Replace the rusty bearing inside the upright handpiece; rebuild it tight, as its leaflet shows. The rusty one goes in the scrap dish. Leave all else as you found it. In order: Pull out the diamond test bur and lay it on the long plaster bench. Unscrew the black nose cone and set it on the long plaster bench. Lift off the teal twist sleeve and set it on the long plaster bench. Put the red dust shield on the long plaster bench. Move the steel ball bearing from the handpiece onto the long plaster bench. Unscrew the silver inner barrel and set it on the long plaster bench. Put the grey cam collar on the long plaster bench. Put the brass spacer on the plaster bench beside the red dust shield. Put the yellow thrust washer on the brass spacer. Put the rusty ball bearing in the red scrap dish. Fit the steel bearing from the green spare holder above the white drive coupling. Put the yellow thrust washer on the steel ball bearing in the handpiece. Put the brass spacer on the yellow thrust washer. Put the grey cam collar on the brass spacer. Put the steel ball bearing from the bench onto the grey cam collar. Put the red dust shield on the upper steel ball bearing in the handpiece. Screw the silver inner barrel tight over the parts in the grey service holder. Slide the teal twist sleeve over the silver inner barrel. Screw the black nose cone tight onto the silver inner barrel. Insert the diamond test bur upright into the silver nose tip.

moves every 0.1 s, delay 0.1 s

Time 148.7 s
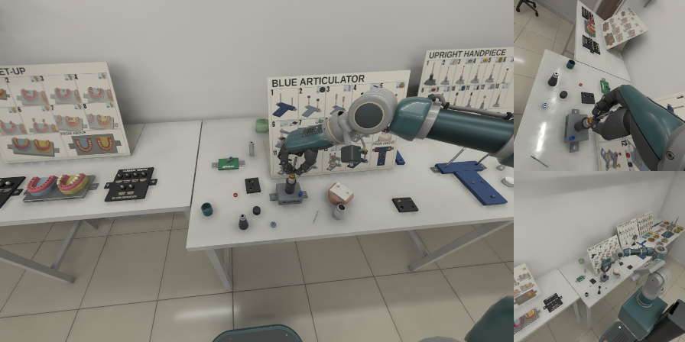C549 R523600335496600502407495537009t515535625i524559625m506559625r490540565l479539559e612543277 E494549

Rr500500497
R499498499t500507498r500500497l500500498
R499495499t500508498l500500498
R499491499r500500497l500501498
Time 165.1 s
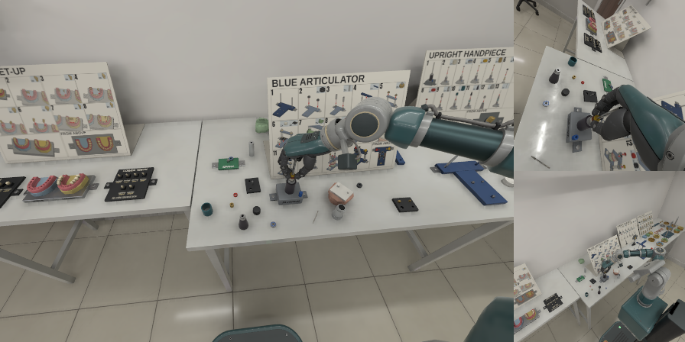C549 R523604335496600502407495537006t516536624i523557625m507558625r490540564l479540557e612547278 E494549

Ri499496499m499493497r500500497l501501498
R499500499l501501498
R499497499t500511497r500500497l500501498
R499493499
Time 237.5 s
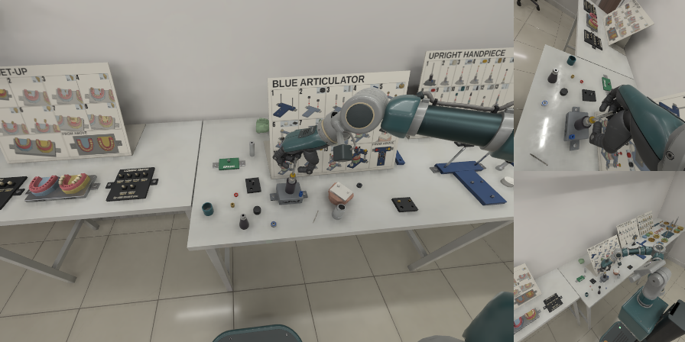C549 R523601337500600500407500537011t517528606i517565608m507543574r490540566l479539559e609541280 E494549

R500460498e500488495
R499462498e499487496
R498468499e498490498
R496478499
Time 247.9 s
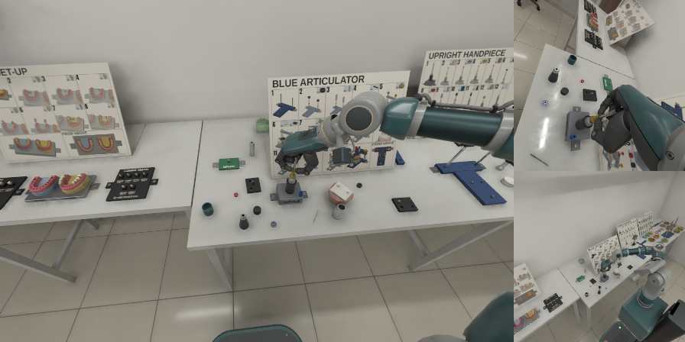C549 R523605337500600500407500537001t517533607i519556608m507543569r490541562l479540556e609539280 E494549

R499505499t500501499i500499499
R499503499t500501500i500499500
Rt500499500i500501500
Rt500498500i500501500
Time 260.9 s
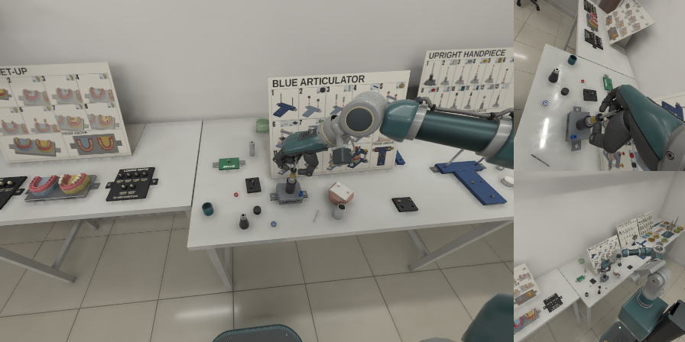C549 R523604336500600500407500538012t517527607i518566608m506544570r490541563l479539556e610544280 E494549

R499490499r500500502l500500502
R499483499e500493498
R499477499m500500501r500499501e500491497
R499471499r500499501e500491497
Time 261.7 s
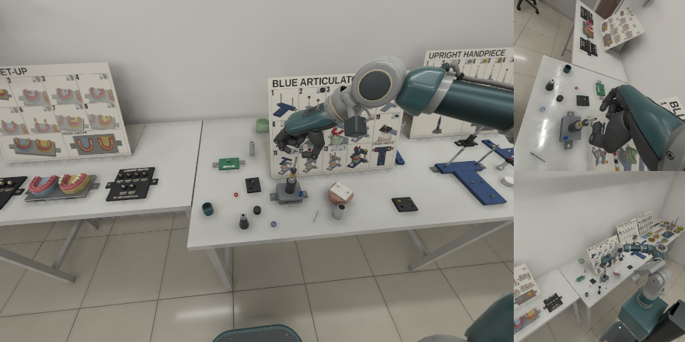C549 R523587337500600500407500538013t517527607i517567608m506544574r490540566l479539559e610538279 E494549

R497488495500499500500
R494500489500498500500
R490510482500497500500
R488517479500497500500
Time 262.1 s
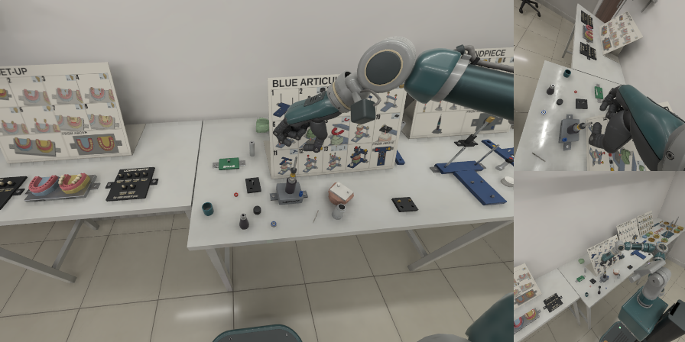C549 R522582334500600500407500536014t517527607i517568608m506544574r490540566l479539559e610537278 E494549

R488519479500497499500
R488520479500497500500
R488521478500497500500e502504499
R489531478500497500500e500505501
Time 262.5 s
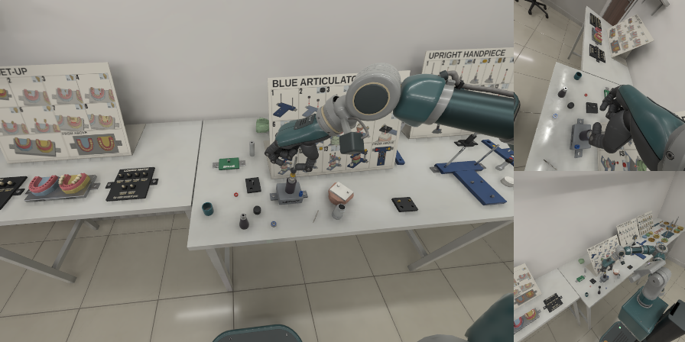C549 R516591325500600500405500531014t517527607i517568608m506544574r490540566l479539559e610539278 E494549

R488542479500497500500e499509505
R488548479500497500500e496513509
R488548479500497500500e495513511
R491541483500497500500
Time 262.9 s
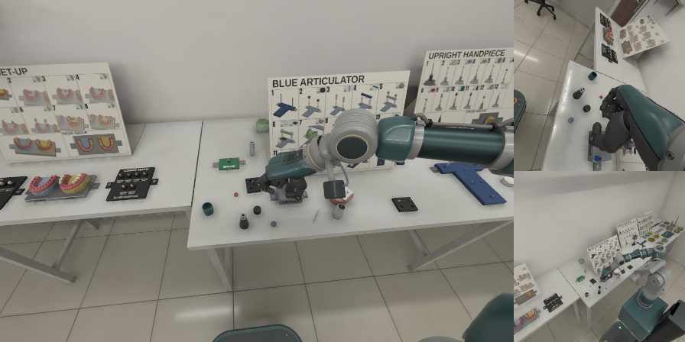C549 R512607317501600500404501528014t517527607i517568608m506544574r490540566l479539559e609542281 E494549

R494532489
R497524494
R499518498
R500513499
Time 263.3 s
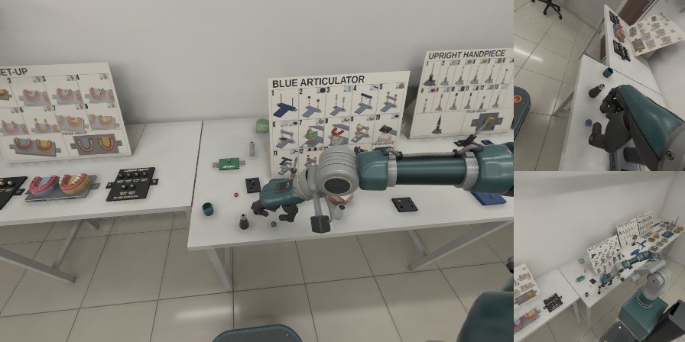C549 R510623312501600500403501525014t517527607i517568608m506544574r490540566l479539559e607548285 E494549

R499509499
R499505499
hold
hold
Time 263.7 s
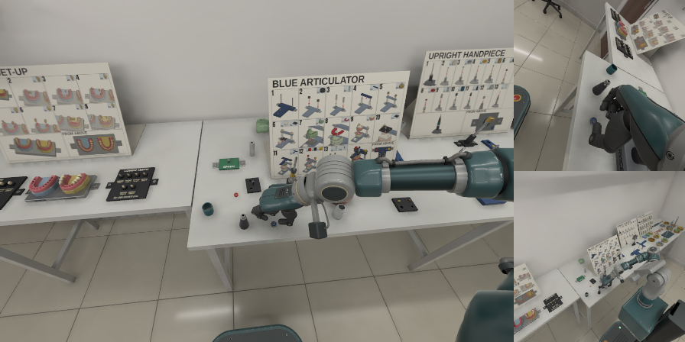C549 R510626312501600500403501525014t517527607i517568608m506544574r490540566l479539559e607549286 E494549

R499502499
R499505500
R500507500
R500507500
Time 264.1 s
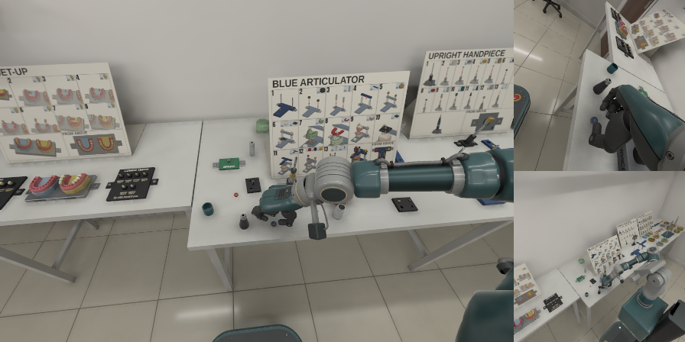C549 R510628312501600500403501525014t517527607i517568608m506544574r490540566l479539559e607550286 E494549

R500506500
R499505500
R499506499
R499506499
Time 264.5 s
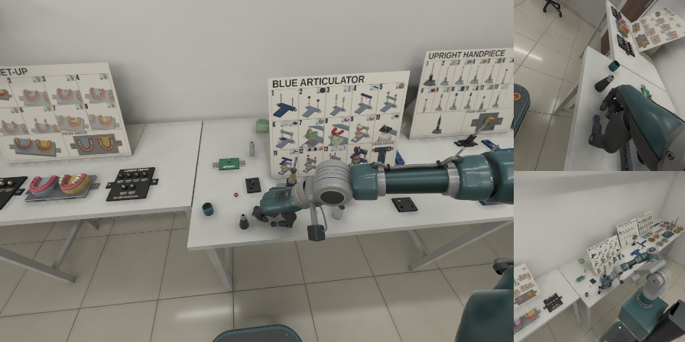C549 R510631313501600500403501525014t517527607i517568608m506544574r490540566l479539559e606551287 E494549

R499505499
R499504499
hold
R499502499
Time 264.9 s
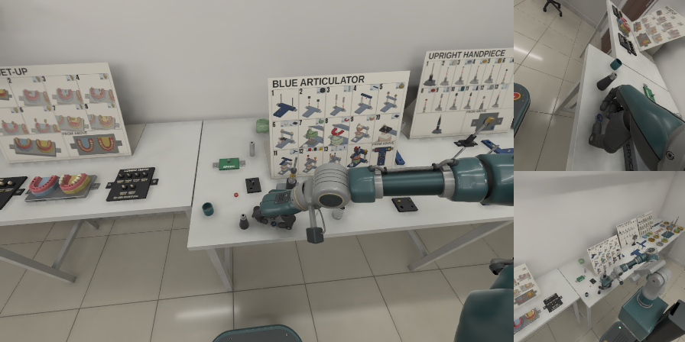C549 R510633313501600500403501525014t517527607i517568608m506544574r490540566l479539559e606552287 E494549

Rt500503500i500497500e500499500
Rt500505500i500495500
hold
Ri500495501
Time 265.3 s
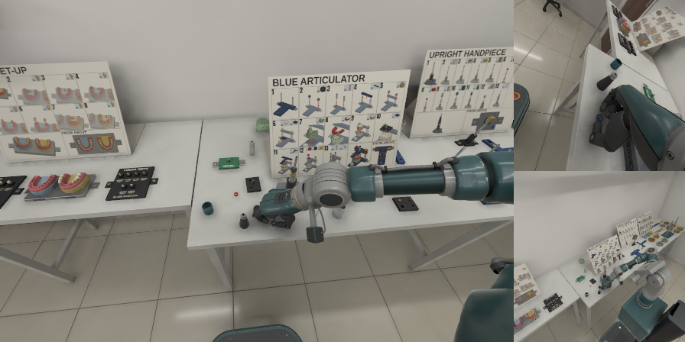C549 R510632313500600500403500525009t517530606i518565607m506544574r490540566l479539559e606551288 E494549

Ri500496501
Rt500501500i500495501
Rt500502500i500495500
Ri500497500
Rt500501499i500499499m500500499r500500499
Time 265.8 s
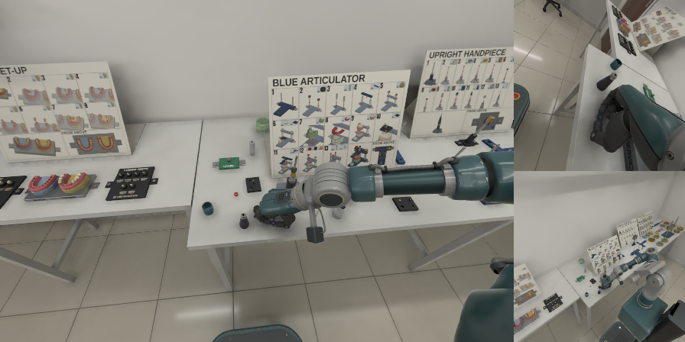C549 R510632313500600500403500525004t517532607i518559608m506544574r490540566l479539559e606551288 E494549

Rm500500497r500500497l500500498
Rt501502499i501497499
Rm500500497r500500497l500500497
Rm500500497r500501498
hold
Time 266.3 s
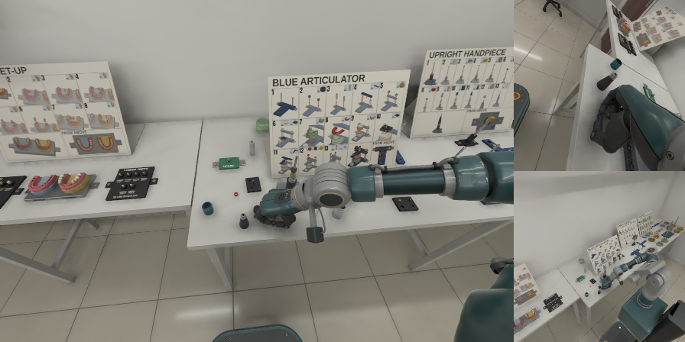C549 R510632313500600500403500525004t518532606i519559607m506544571r490540563l479539557e606551287 E494549

hold
R500499498
R500498498
R499496499t500502499m500500499r500500499l500501499
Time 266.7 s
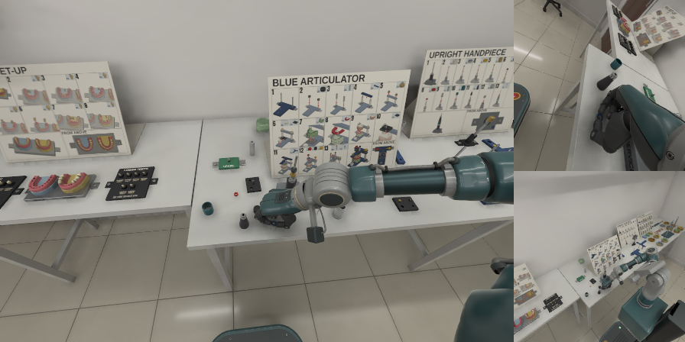C549 R510632313501600500403501525004t518532607i519559608m506544569r490541562l479539556e606551287 E494549

R499493499
R499490499
R499487499
R500482501
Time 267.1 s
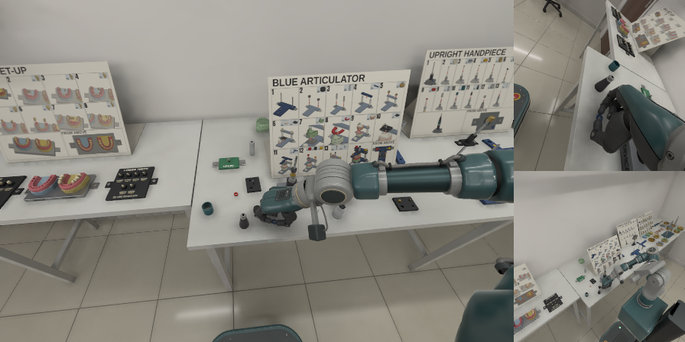C549 R510629313501600500403501525003t518533607i519559608m506544568r490541561l478540555e606550286 E494549

R502476505e505487493
R504466509500501500500
R506459512500502500500
R507454512500503500500
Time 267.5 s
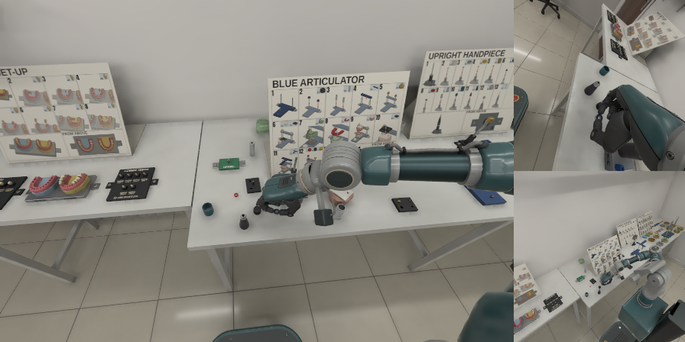C549 R512617316500600500404500526003t518533607i519559608m506544568r490541561l478540555e608546284 E494549

R506452512
R505457511500502500500
R505465511e501489494
R508471516500503499500
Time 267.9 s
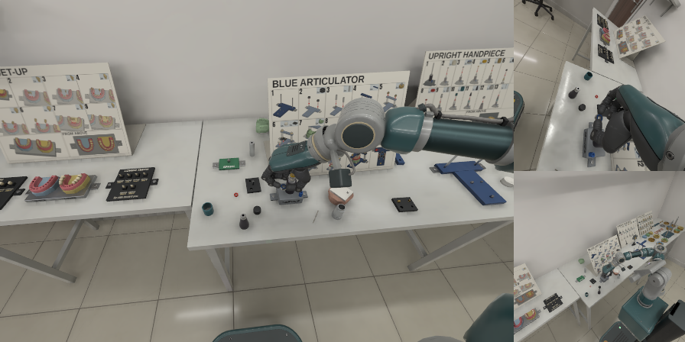C549 R515597322500600500404500530003t518533607i519559608m506544568r490541561l478540555e610540278 E494549

R511474522500504499500
R513479525500504500500
R513483525500504500500
R510488520500503500500
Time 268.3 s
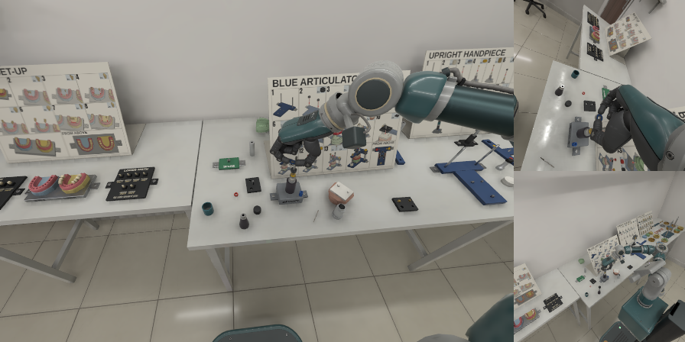C549 R520588331500600500406500534003t518533607i519559608m506544568r490541561l478540555e610538278 E494549

R506493514500502500500
R503501506
R501507501
R499509499
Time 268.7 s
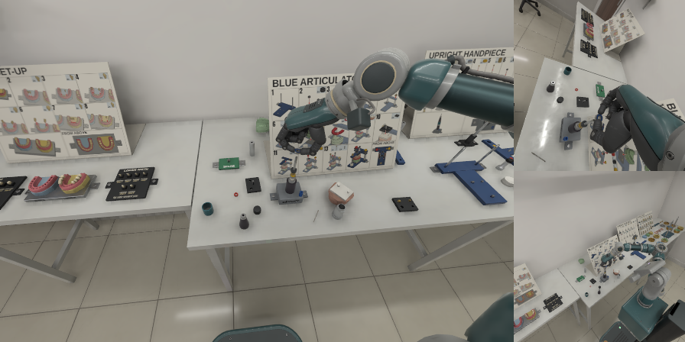C549 R523586336500600499407500537003t518533607i519559608m506544568r490541561l478540555e610538279 E494549

R499507499
R499504499501500499500
hold
hold
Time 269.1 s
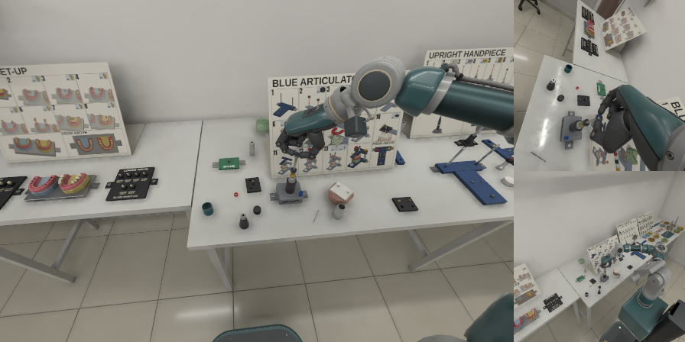C549 R523589336500600500407500537003t518533607i519559608m506544568r490541561l478540555e610539279 E494549

hold
R499500499
hold
R499501499
R499502499
R499503499
R499503499
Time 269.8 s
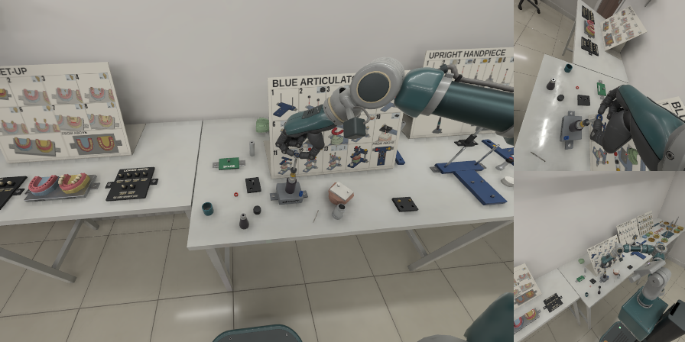C549 R523590336500600500407500537003t518533607i519559608m506544568r490541561l478540555e610539279 E494549

hold
hold
R499500499
hold
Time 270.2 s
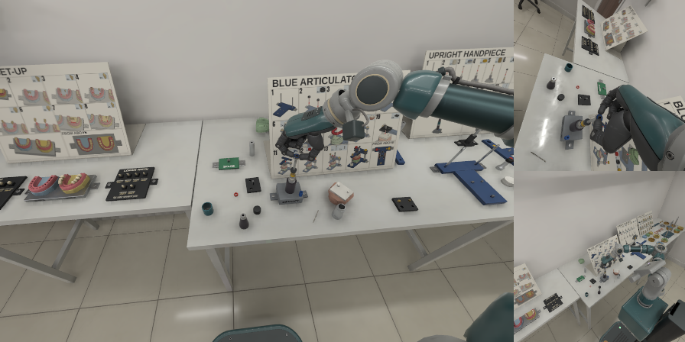C549 R523590336500600500407500537003t518533607i519559608m506544568r490541561l478540555e610539279 E494549

hold
R499500499t500501499i500498499
R499501499m500500501
R499503499
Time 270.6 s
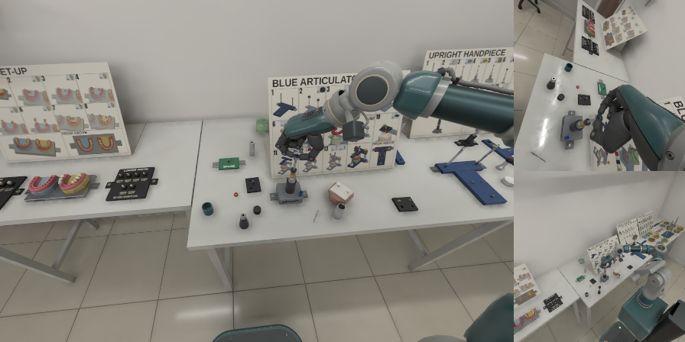C549 R523591336500600500407500537003t518533607i519559608m506544568r490541561l478540555e610540279 E494549

R499504499r500500501e500500500
R499506499l501499501e500500500
R499508498m500500501e500501500
R499513499
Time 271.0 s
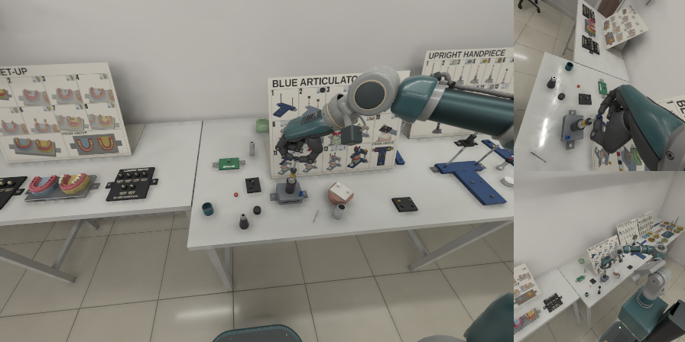C549 R523594336501600500407500537003t518533607i518559608m506544569r490541562l479540556e610540279 E494549

R499516499
R499515499
R499510499
R499507499
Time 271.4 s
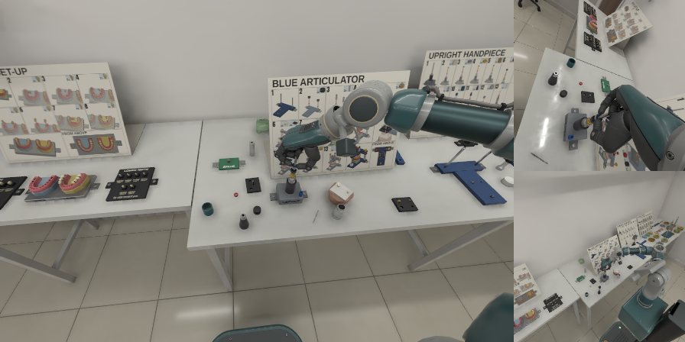C549 R523599336500600500407500537003t518533607i518559608m506544570r490541562l479539556e610541280 E494549

R499505499i500499499
R499503499t499500500i500499500
Rt500499500i500501500
R499501499t500498500
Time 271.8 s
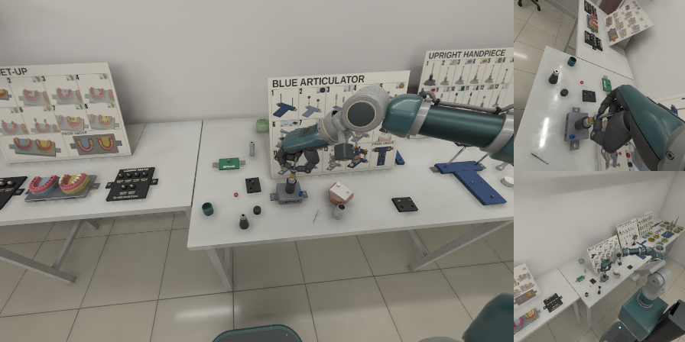C549 R523601336500600500407500537003t518533606i518559608m506544570r490541562l479539556e610542280 E494549

Rt500497500i500503500
R499500499t500497501
Rt500495501i499507500m500500501r500500501
Rt500497500m500500502r500500502l500500502
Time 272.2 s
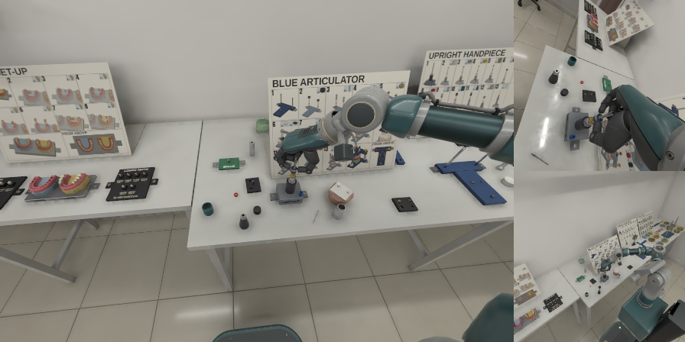C549 R523602336500600500407500537008t518529607i518562608m506544570r490541562l479539556e610542280 E494549

Rm500500503
R499498499t499500499m500500503r500500502
R499494499r500500502l500500502
R499489499m500500502
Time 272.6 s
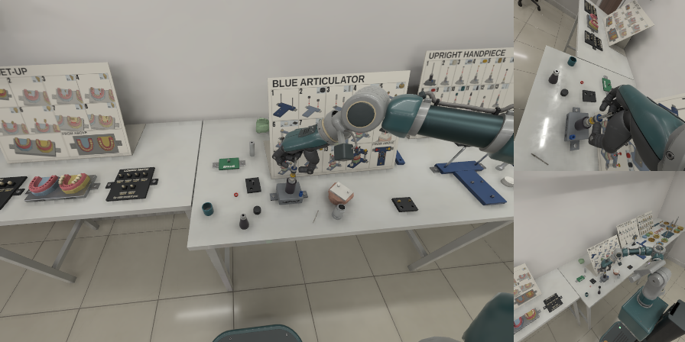C549 R523601336501600500407500537013t518527606i517567608m506544573r491541564l479539558e610542280 E494549

R499483499
R499479499
R499474499e500491497
R499472499e500490497
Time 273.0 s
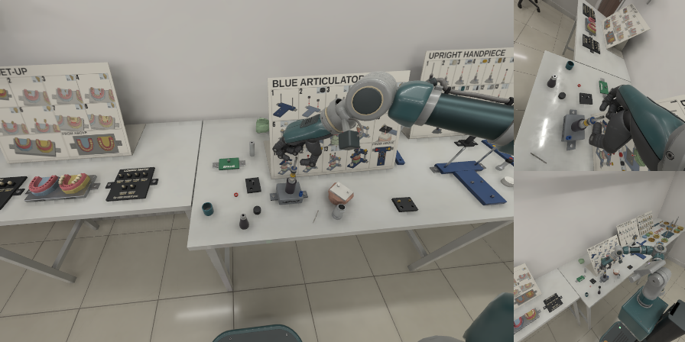C549 R523594336500600500407500537013t517527606i517567608m506544574r491541565l479539559e610541279 E494549

R499474498e500492497
R498479498i500499499
R495485499500501500500t500501500
R490493500500502500500i500499500
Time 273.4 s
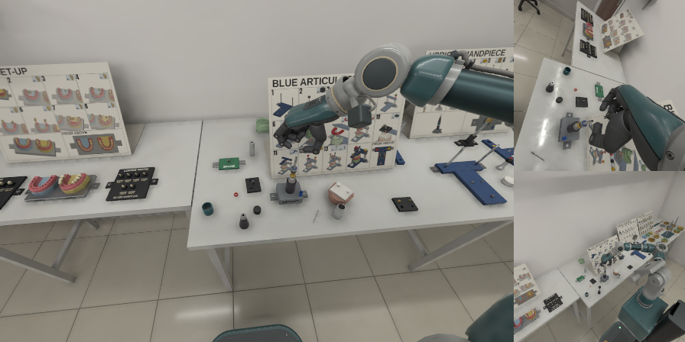C549 R522583336500600500407500537013t517527606i518567607m506544574r491541565l479539559e609536279 E494549

R484502500500503500500
R477510499500505500500
R469519499500507500500
R462526500500508500500e478491524
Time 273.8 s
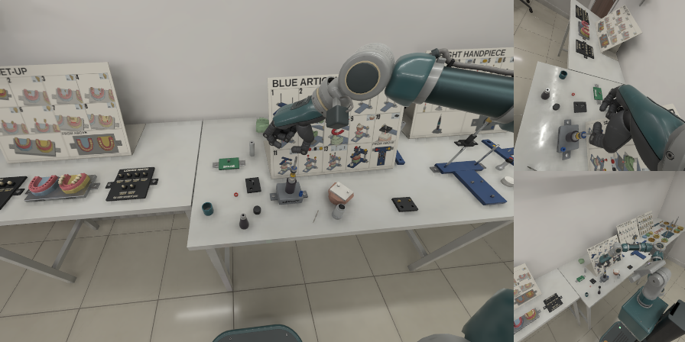C549 R515585337500600500410500543012t517528606i517566608m506544574r491541565l479539559e606535282 E494549

R459532500500508500500e474491527
R458535499501508500500e468494530
R459537499501509501500e465500531
R461538500500508501500e465505530
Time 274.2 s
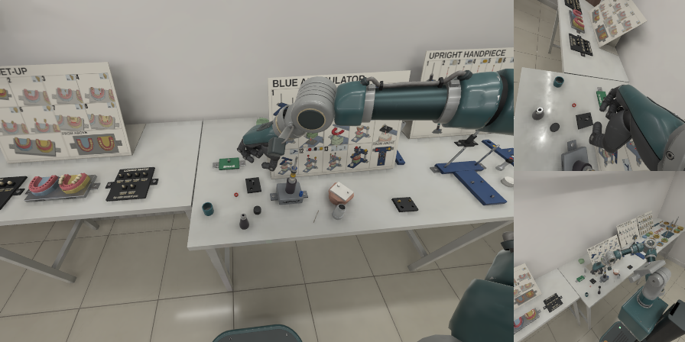C549 R496602337501600500416501555012t517528606i517566608m506544574r491541565l479539559e591531298 E494549

R467539500500507501500
R473538500501506500500
R481533500501504500500
R489527500501503500500
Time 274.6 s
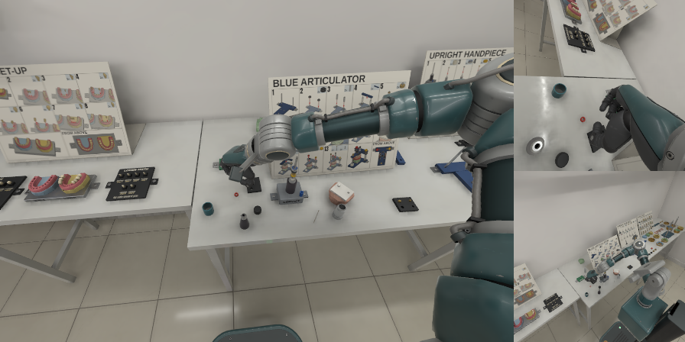C549 R485616337501600500421501561012t517528606i517566608m506544574r491541565l479539559e581535306 E494549

R495520499
R498515499
R499511499
R500508499e500504501
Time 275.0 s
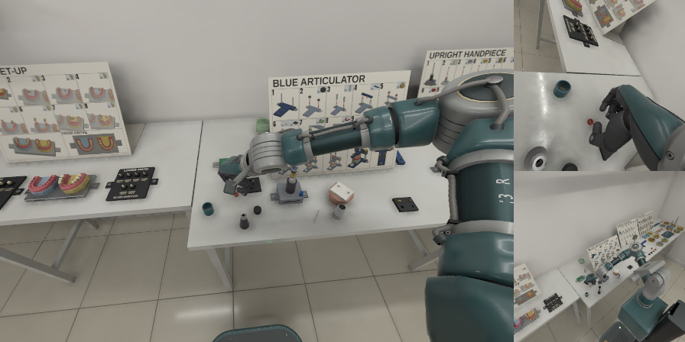C549 R483624337501600500422500563012t517528606i517566608m506544574r491541565l479539559e577542309 E494549

R500504499e498500501
hold
R499500499
hold
R499500499
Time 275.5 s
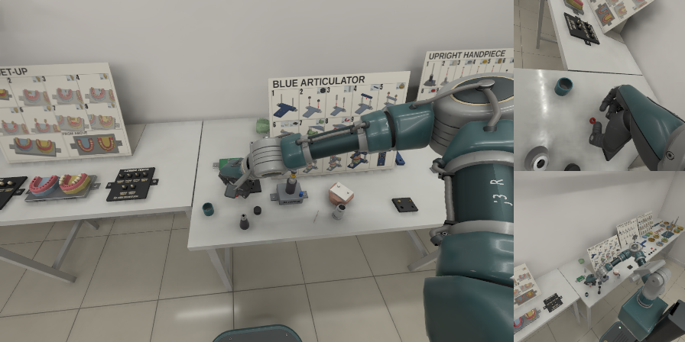C549 R483627337501600500422500563012t517528606i517566608m506544574r491541565l479539559e577544310 E494549

R500503499
R500506500
R500507500
R500507499
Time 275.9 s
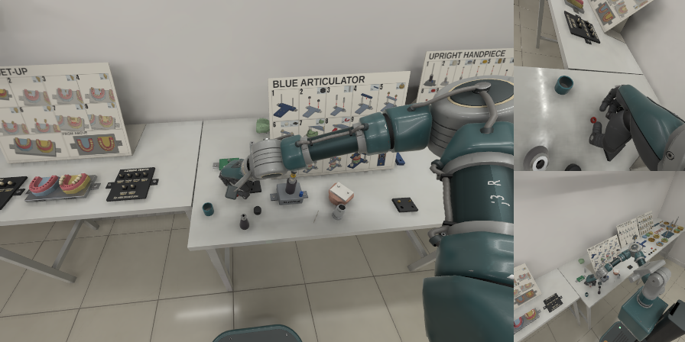C549 R483628337501600500422500563012t517528606i517566608m506544574r491541565l479539559e577545310 E494549

R500507499
R500507499
R499507499
R499506499
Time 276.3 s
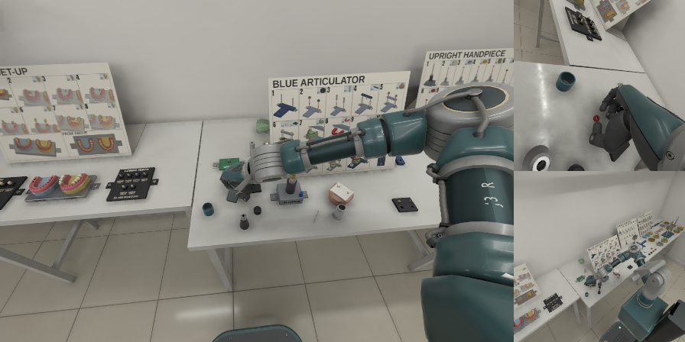C549 R483632337501600500422500563012t517528606i517566608m506544574r491541565l479539559e576548310 E494549

R499503499
R499502499
hold
hold
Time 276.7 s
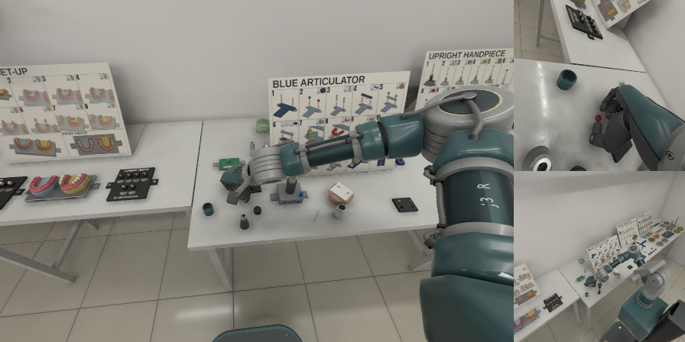C549 R483633337501600500422500563012t517528606i518566608m506544574r491541565l479539559e576549311 E494549

Rt500503500i500496500
Rt500504500i500495500
hold
Rt500503500i500495500
Ri500495500
Rt500502500
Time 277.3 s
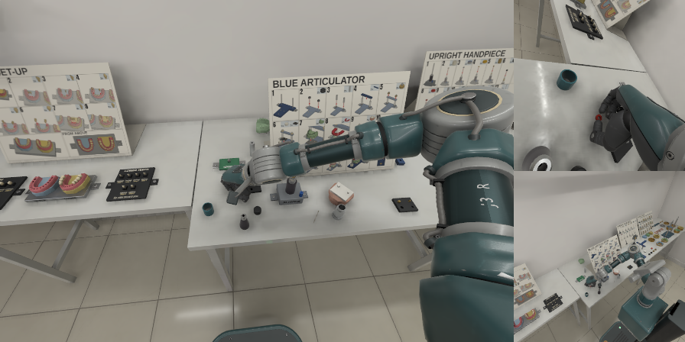C549 R483633337501600500422500563005t517532606i518561607m506544574r491541565l479539559e576549311 E494549

Rt500502500i500496500
R500500499t500503500i500498500
Rt500500499i500499499m500500499
Rt501500499m500500497r500500498l500500498
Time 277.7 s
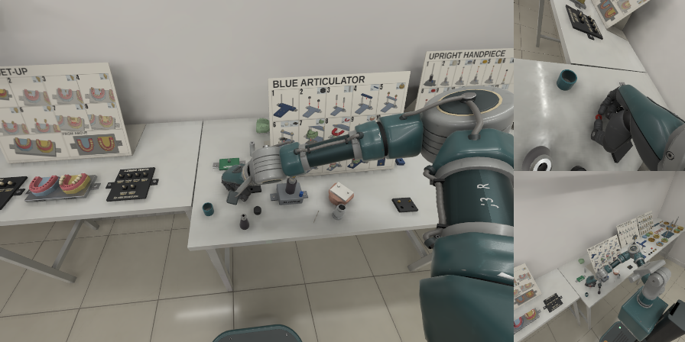C549 R483633337500600500422500563002t517534607i518557608m506544574r491541565l479539559e576549311 E494549

Rt501502499i501497499r500500497
Rm500500497l500500497
Rm500500497r499500497
Rt500502499m500500497r499501498l500501498
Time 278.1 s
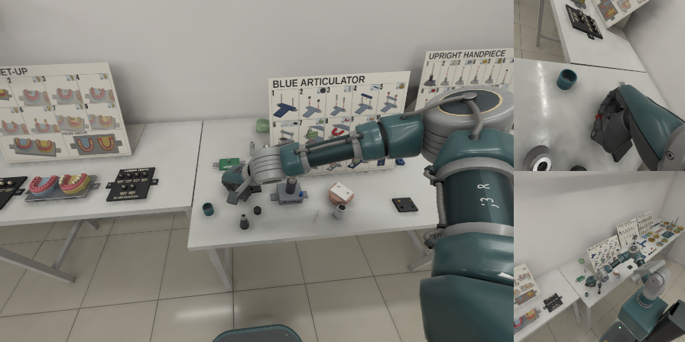C549 R483633337501600500422500563001t518534606i519557607m506544571r491541563l479539557e576549311 E494549

Ri500498499
R499500499
R499499499
R499497499
R499494499
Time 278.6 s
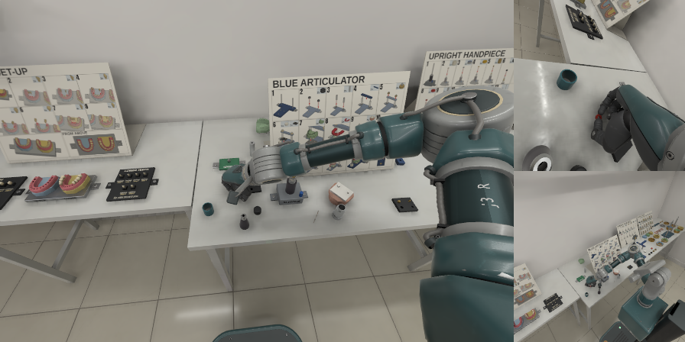C549 R483633337501600500422500563001t518534606i519557608m506544568r490541561l478540555e576549311 E494549

R499492499
R499489499
R501486499
R504482499500499500500
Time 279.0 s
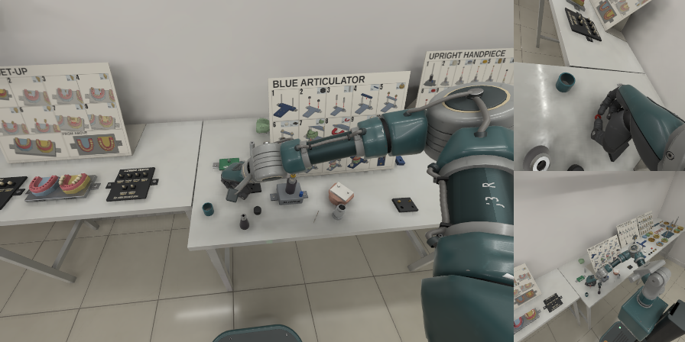C549 R483630337501600500422500563001t518534606i519557608m506544568r490541561l478540555e577547310 E494549

R509476499500498500500e510479491
R516469498500496500500e516473485
R522463497500495500500
R527460498500494500500
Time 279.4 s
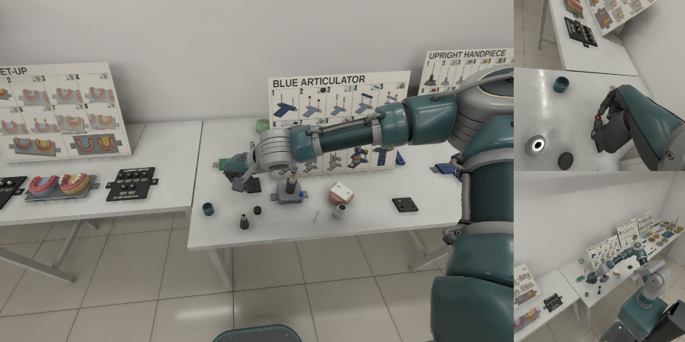C549 R489617337500600501420500559001t518534606i519557608m506544568r490541561l478540555e584535303 E494549

R530460498499493500500
R533461498499493500500
R535462498500492499500
R536464498500492499500
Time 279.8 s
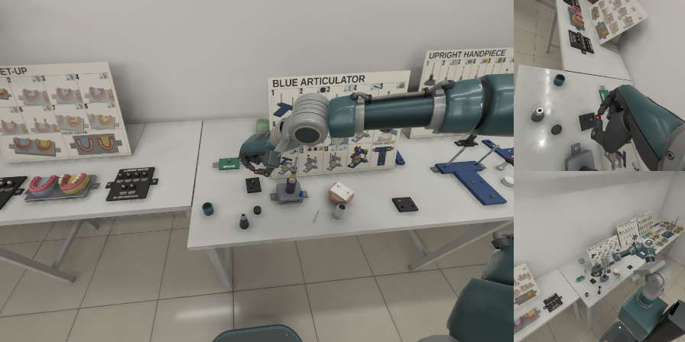C549 R502600337500600500414500551001t518534606i519557608m506544568r490541561l478540555e598531291 E494549

R535467498500492500500
R532473499499492500500e521508477
R528480499499493499500e516505481
R522488499500495499500
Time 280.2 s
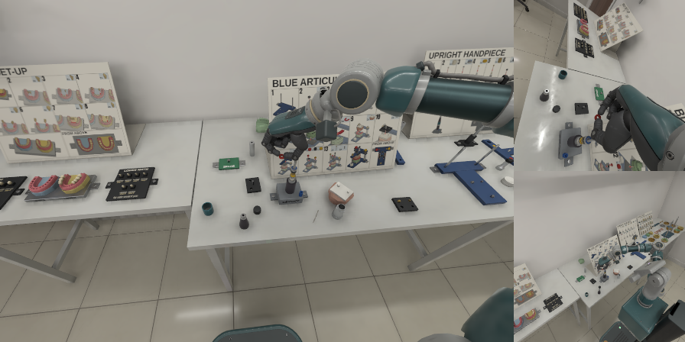C549 R515588336499600500409499542001t518534606i519557608m506544568r490541561l478540555e606533282 E494549

R516496499500497499500
R507504499
R501508499
R499509499
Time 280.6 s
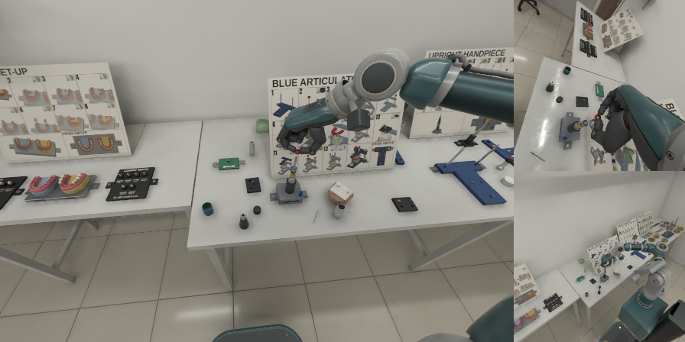C549 R523586336500600500407500537001t518534606i519557608m506544568r490541561l478540555e609536278 E494549

R499506499
R499503499
hold
hold
